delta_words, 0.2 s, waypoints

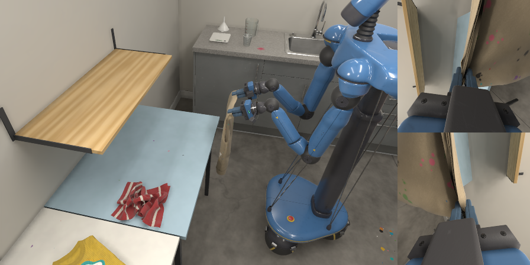R 232 862 1437, -90 40 14, -40 -91 6, 13. L 193 863 1254, -87 41 26, 39 91 -12, 12. Base. Camera 1851, 2 62 78, 100 -2 0

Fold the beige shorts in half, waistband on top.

R left 1 down 1 tipaway 0 close 13 L left 1 down 1 close 6 B520499500
